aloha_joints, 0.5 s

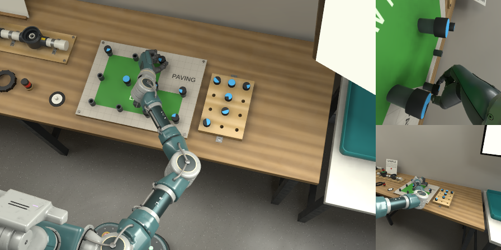R joints 64 20 -73 65 14 -40 -8, 792 -59 59, 69 -45 -56, 55 83 0, 17, tips 14 24 125, 15 67 126, 7 44 64, -10 42 58, -22 41 53. Torso joints 647. Base. Camera 85 -434 1489, 31 14 -94, 24 -97 -6
[1.120, 0.348, -1.272, 1.140, 0.242, -0.692, -0.132, 0.18, 0.014, 0.024, 0.125, 0.015, 0.067, 0.126, 0.007, 0.044, 0.064, -0.010, 0.042, 0.058, -0.022, 0.041, 0.053, 0.647, 0.000, 0.000, 0.000]

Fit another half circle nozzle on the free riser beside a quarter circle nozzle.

[1.151, 0.388, -1.256, 1.212, 0.262, -0.781, -0.129, 0.23, 0.015, 0.021, 0.125, 0.015, 0.073, 0.126, 0.007, 0.043, 0.073, -0.010, 0.041, 0.062, -0.021, 0.040, 0.057, 0.647, 0.000, 0.000, 0.000]
